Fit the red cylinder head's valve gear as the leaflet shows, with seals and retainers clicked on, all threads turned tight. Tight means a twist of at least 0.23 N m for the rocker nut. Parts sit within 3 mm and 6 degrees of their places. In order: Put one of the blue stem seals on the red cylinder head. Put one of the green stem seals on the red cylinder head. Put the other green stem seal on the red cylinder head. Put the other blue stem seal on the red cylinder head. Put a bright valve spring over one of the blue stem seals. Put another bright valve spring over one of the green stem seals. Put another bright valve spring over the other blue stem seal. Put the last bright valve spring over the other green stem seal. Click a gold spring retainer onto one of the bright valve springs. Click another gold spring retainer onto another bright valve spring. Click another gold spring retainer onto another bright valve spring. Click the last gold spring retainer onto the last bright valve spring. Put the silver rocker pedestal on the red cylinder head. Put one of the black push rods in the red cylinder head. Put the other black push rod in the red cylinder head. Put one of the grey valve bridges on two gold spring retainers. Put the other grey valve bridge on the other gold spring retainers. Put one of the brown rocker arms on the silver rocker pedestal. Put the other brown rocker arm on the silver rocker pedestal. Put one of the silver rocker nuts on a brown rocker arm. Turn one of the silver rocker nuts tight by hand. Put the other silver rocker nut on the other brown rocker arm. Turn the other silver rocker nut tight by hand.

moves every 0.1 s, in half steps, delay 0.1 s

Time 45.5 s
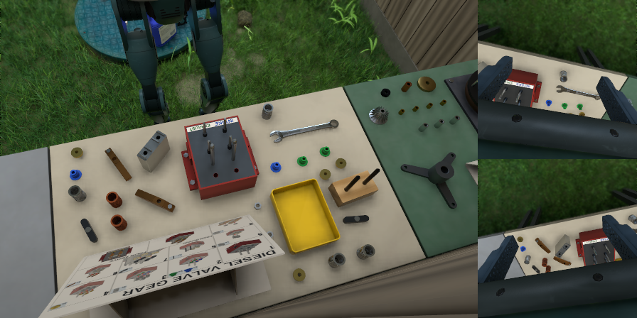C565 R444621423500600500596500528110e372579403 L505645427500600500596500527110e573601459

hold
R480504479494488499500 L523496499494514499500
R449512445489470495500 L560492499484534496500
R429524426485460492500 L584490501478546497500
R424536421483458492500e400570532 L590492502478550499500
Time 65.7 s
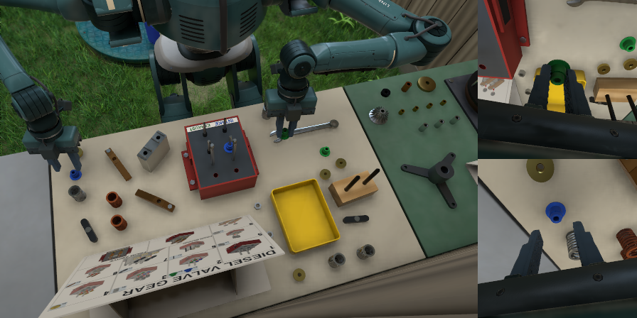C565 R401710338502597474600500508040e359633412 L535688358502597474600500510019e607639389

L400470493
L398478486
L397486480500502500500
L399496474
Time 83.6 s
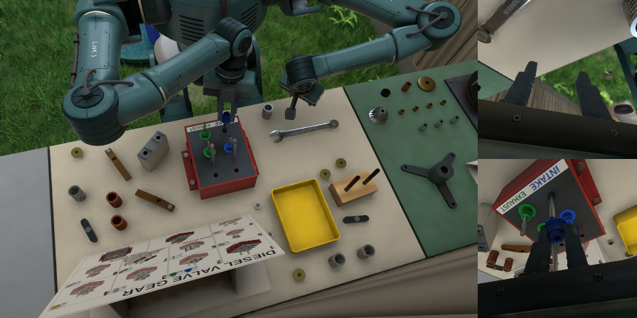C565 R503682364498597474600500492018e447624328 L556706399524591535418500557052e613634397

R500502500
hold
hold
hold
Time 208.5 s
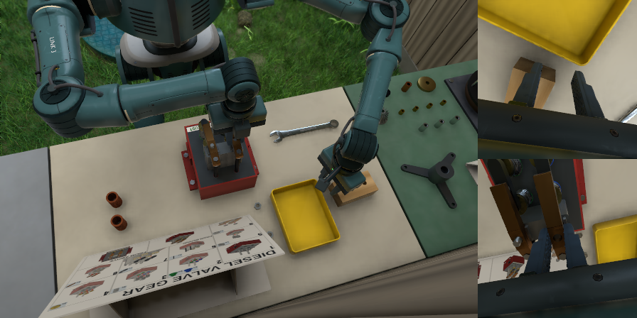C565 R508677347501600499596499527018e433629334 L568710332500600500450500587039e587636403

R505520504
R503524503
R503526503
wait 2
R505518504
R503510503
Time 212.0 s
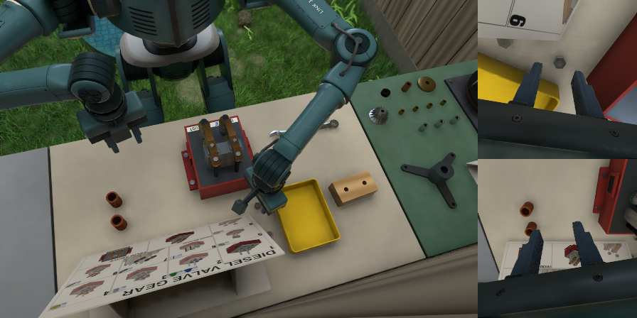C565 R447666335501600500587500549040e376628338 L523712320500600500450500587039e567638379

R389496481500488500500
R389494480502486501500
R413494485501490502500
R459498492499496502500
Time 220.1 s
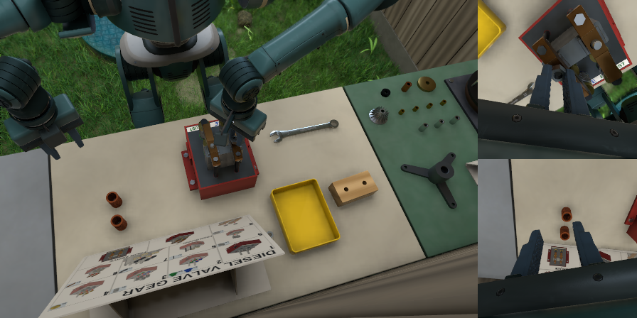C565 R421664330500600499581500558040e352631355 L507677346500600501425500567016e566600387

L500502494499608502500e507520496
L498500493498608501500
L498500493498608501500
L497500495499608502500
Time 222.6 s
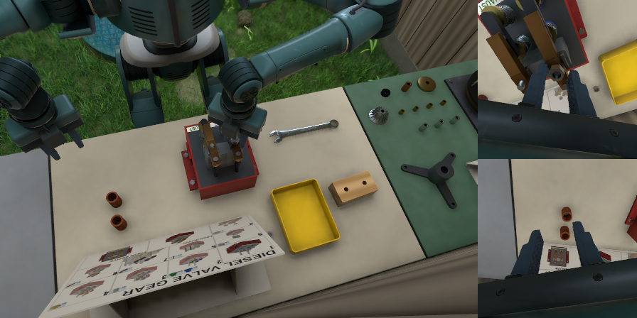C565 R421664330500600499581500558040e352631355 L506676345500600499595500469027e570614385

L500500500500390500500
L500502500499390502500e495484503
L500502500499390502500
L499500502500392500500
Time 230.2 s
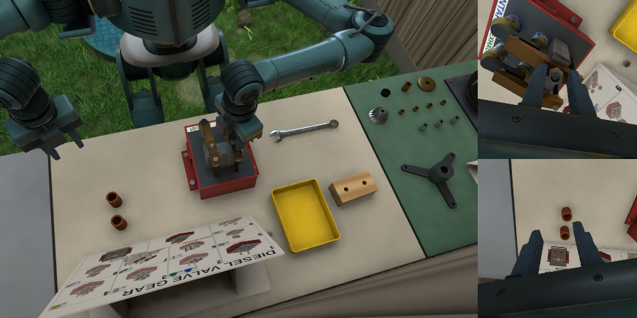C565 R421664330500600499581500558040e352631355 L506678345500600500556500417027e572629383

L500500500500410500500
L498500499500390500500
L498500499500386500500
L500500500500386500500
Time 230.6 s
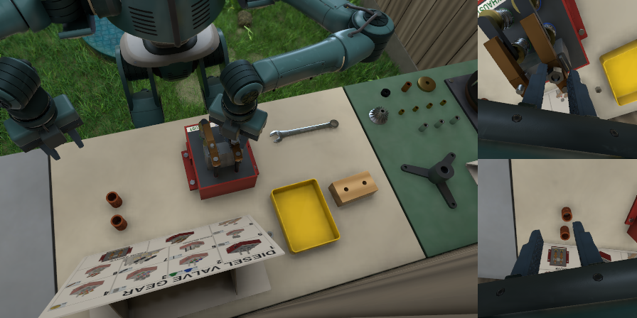C565 R421664330500600499581500558040e352631355 L506678345500600500595500468027e572629383

L500500500500386500500e501486502
L500500500500386500500
L500500500500386500500
L500500500500388500500
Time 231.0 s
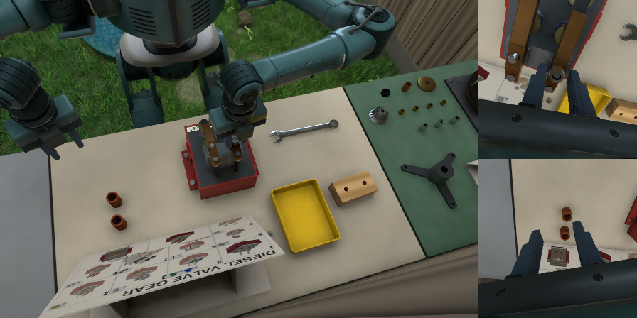C565 R421664330500600499581500558040e352631355 L506678345500600500587500548027e572627383

L500500500500388500500
L500500500500386500500
L500500500500386500500
L500500500500386500500
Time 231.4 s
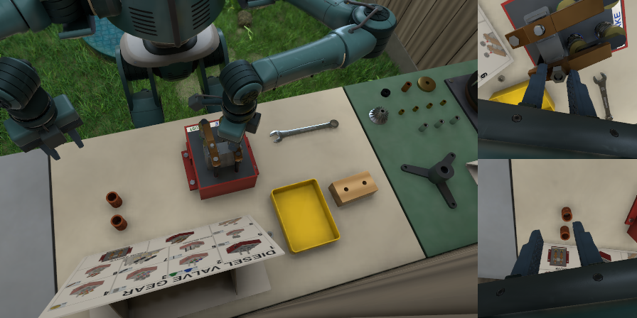C565 R421664330500600499581500558040e352631355 L506678345500600500523500597027e571626383

L500500500500386500500e501488502
L500500500500386500500
L500498500500386500500
L500500500500386500500
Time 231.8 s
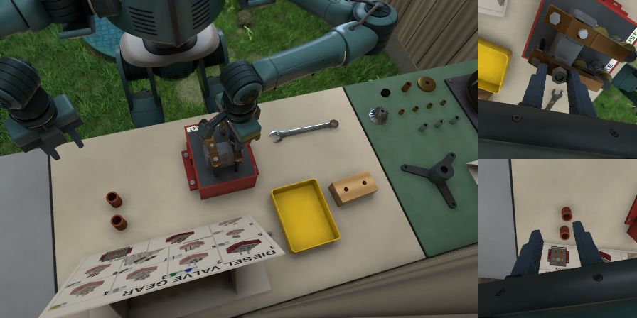C565 R421664330500600499581500558040e352631355 L506678345500600501435500576027e571624383

L500500500498388499500
L500500500500388500500
L500500500500386500500e499486502
L500500500500386500500
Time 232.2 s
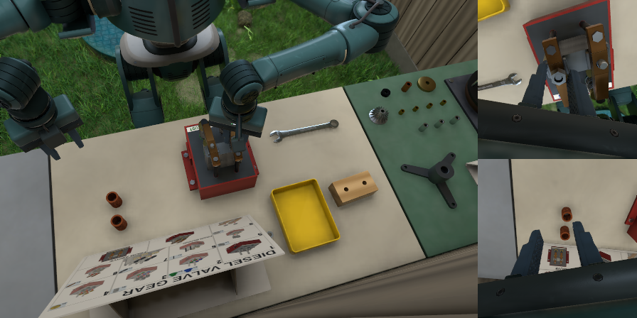C565 R421664330500600499581500558040e352631355 L506678345500600500401500514027e571623383

L500500500500386500500
L500500500500386500500
L500500500500386500500
L500500500500386500500
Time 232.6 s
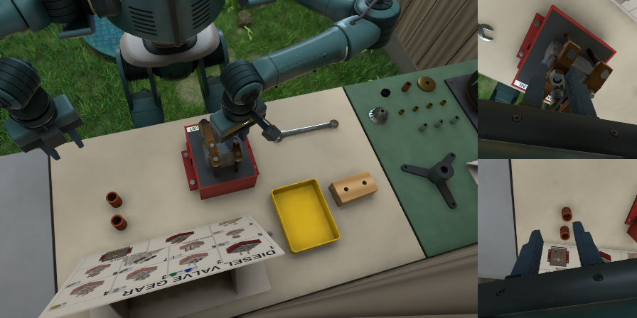C565 R421664330500600499581500558040e352631355 L506678345500600500424500436027e571621384

L500500500500388500500e496484501
L500500500500388500500
L500500500500394500500
L499500502500428500500
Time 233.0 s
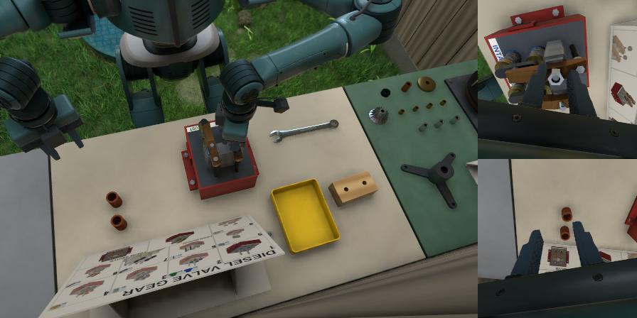C565 R421664330500600499581500558040e352631355 L506678345500600500495500400027e571618384

L500500500500462500500
L498500499500480500500
L500500500500482500500
L500500500500482500500
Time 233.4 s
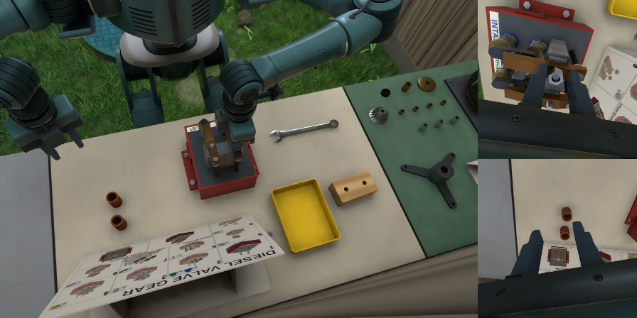C565 R421664330500600499581500558040e352631355 L506678345500600500526500404027e571617384

L498500501502484501500e496484501
L488502505502488501500e473422507
L496500501500484500500e449362523
L503496497498480501500e446374528
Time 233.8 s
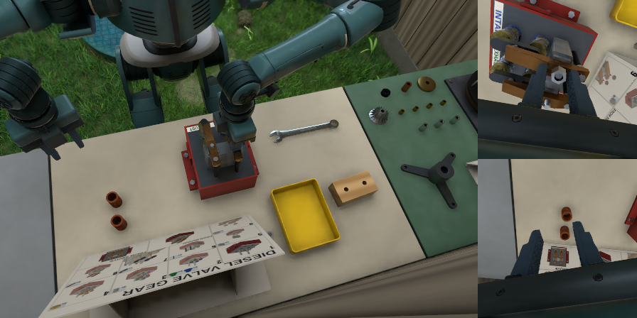C565 R421664330500600499581500558040e352631355 L505678346500600501537500407027e565601386

L506496495499478502500e456420520
L502500501502482501500e459444513
L500500500500482500500e455446512
L500498500498488499500
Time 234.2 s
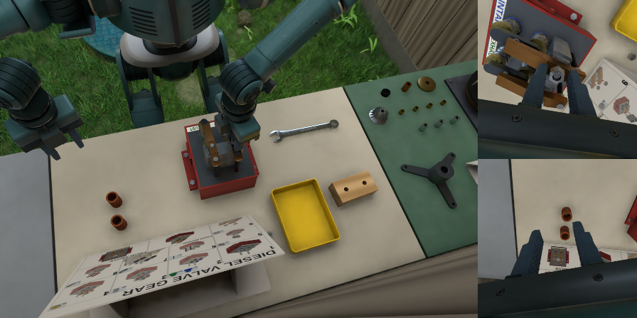C565 R421664330500600499581500558040e352631355 L506678345500600500549501413027e558590389

Le486486504
hold
L500500500500500500481
L500500500
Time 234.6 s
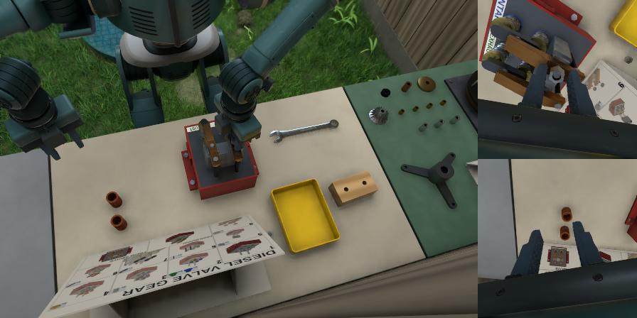C565 R421664330500600499581500558040e352631355 L506678345500600500552500415027e554585390

hold
hold
hold
hold
L502500499500544500500
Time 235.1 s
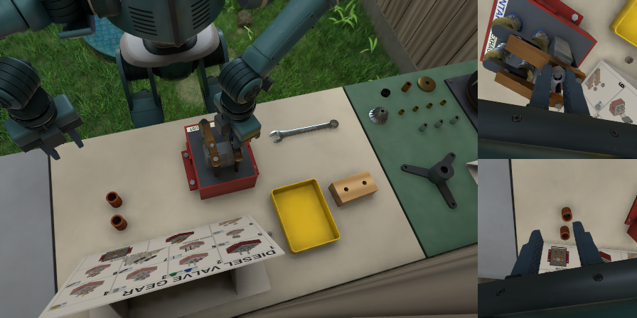C565 R421664330500600499581500558040e352631355 L506678345500600500553500415016e554585390

L502500499500588500500
L502500499500606500500
L502500499498606499500
L503500497498608499500
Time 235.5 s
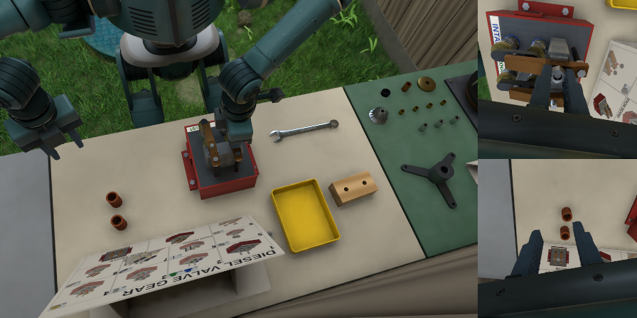C565 R421664330500600499581500558040e352631355 L506678346499600500505500400016e558589389

L503502497498608499500
L503502497498608499500e514524494
L503502497498608499500
L504502495498608499500
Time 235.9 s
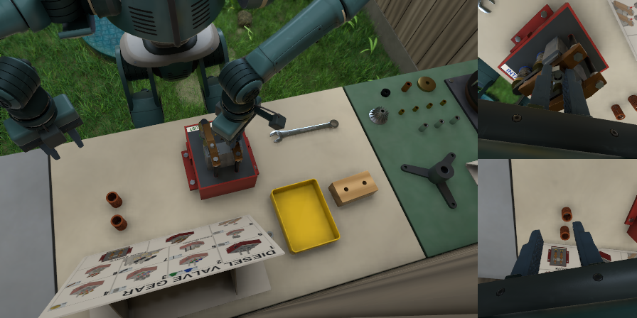C565 R421664330500600499581500558040e352631355 L506678346500600501433500426016e562595388

L504502495498608499500
L502502494498606499500
L502502494498606499500e509518497
L502502494498608501500
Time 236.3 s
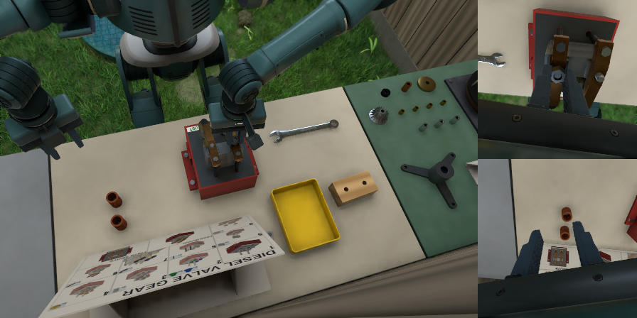C565 R421664330500600499581500558040e352631355 L506678346500600501400500495016e565601387

L502502494498610501500
L502502494498608501500
L499502496498606501500e507516498
L499502496500608500500
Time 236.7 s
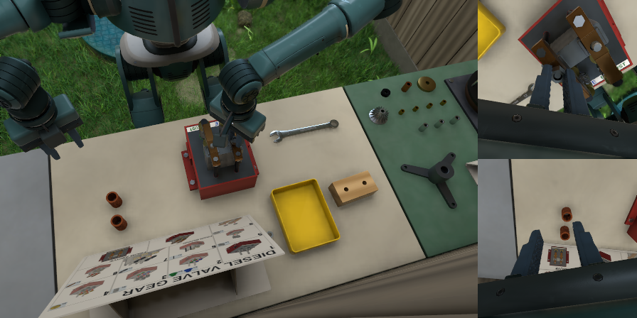C565 R421664330500600499581500558040e352631355 L506678346500600501433500574016e568606386

L499502496500608500500
L499502496499608502500
L499502496499608502500e505516497
L499502498500608500500
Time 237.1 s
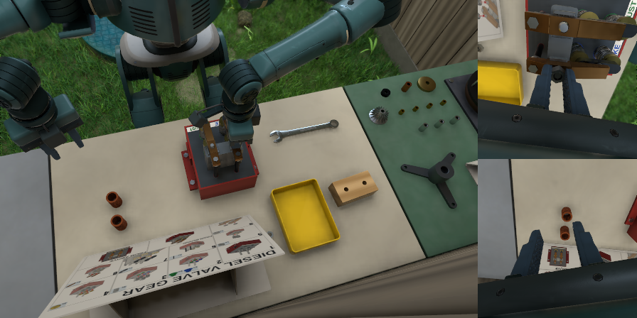C565 R421664330500600499581500558040e352631355 L506678346501600500495500600016e569609385

L499502498500608500500
L501502498500608500500
L501502498500608500500e504514499
L501502498500608500500
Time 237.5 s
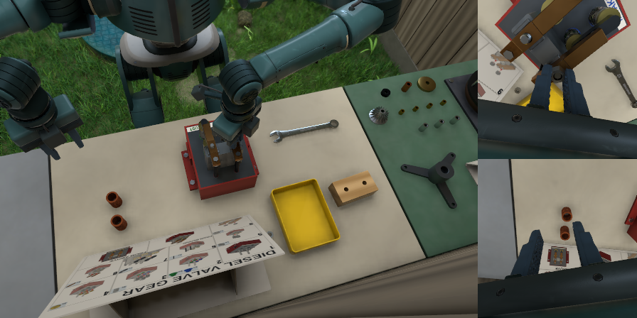C565 R421664330500600499581500558040e352631355 L506678345500600500567500574016e570612385

L500502500500608500500
L500502500500608500500
L502502501500608500500e502510499
L502502501500608500500
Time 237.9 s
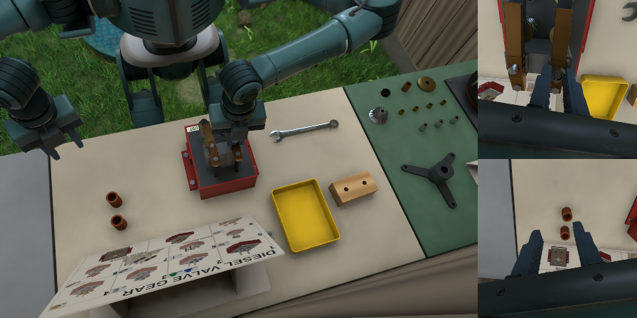C565 R421664330500600499581500558040e352631355 L506678345500600500600500494016e570616384

L502502501500600500500
L504502499500564500500
hold
L504502499
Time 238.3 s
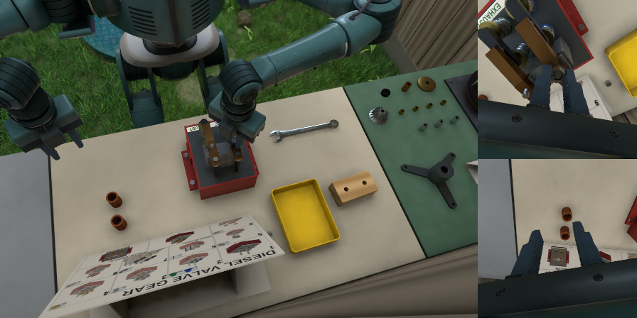C565 R421664330500600499581500558040e352631355 L506678345500600500581500442016e571618384

hold
L504502499501498498511
hold
hold
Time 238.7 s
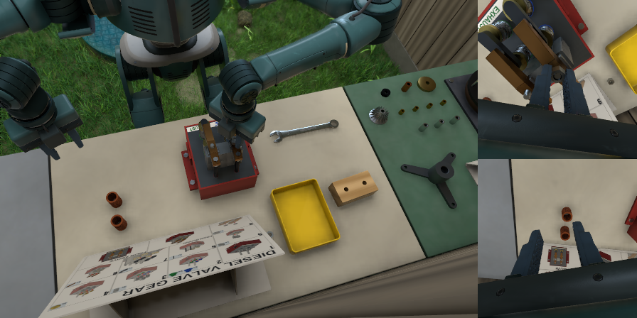C565 R421664330500600499581500558040e352631355 L506678345500600500580500440025e571618384

hold
L498500499500494500500
L500500500500462500500
L500500500500426500500e501484504
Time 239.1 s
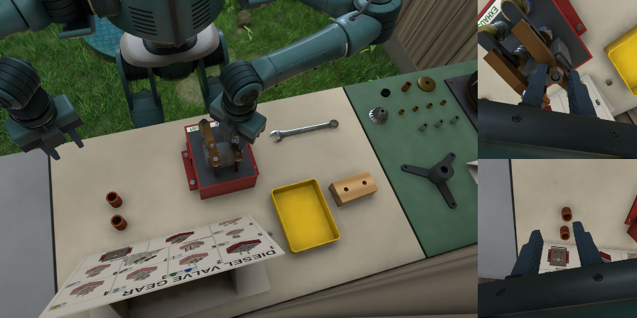C565 R421664330500600499581500558040e352631355 L506678345500600500581500442027e571618384

L500500500499408502500
L498500499500406500500
L500500500500406500500
L500500500500404500500
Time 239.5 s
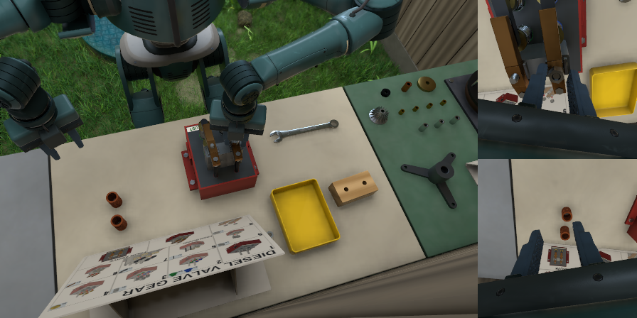C565 R421664330500600499581500558040e352631355 L506678345500600500600500507027e570615384

L500500500500404500500e497484503
L500500500500406500500
L500500500500406500500
L500500500500406500500
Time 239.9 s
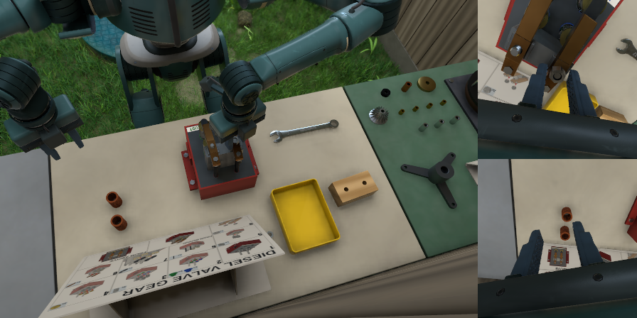C565 R421664330500600499581500558040e352631355 L506678345500600500572500570027e570612385

L500500500500406500500
L500500500500410500500e495482503
L500500500500442500500
L500500500
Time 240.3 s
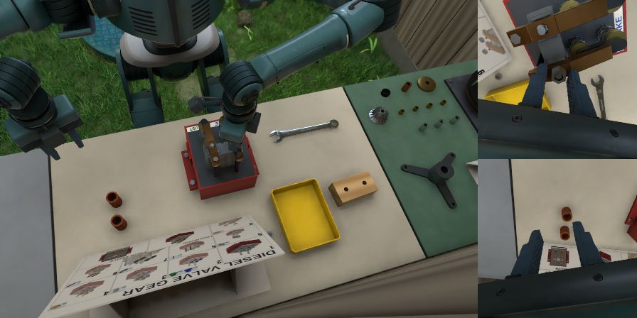C565 R421664330500600499581500558040e352631355 L506678345500600500520500598027e569610385

hold
L500500500500500500481
hold
hold
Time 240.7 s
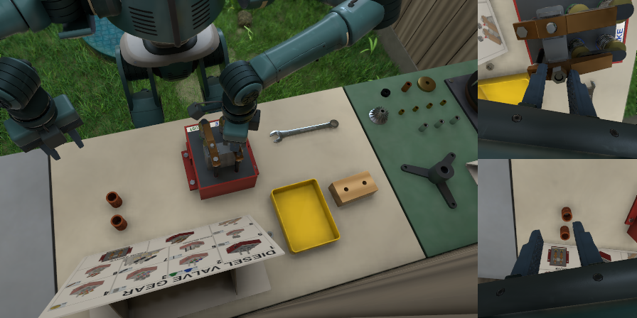C565 R421664330500600499581500558040e352631355 L506678345500600500511500599025e569609385

hold
hold
hold
L499500498498538499500
